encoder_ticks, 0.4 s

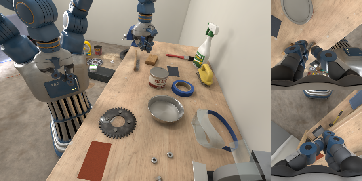R joints -19 38 9 89 -26 65 -49, 480 1 143, 0 0 -100, 0 100 0, 0, tips 0 10 107, 12 23 124, -15 24 125. L joints 6 16 -14 91 -16 67 76, 442 382 186, 0 0 -100, 0 -100 0, 7, tips 0 -2 112, 13 -32 125, -16 -32 125. Torso joints 155. Camera 951 -3 447, -62 45 -65, 54 84 7
1827,2484,2154,3064,1751,2787,1491,0,0,10,107,12,23,124,-15,24,125,2120,2236,1892,3083,1862,2811,2917,7,0,-2,112,13,-32,125,-16,-32,125,155

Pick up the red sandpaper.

1831,2490,2150,3051,1756,2783,1501,0,0,11,106,12,19,123,-15,23,124,2121,2238,1897,3082,1860,2812,2893,0,0,-10,106,13,-24,124,-16,-24,124,155
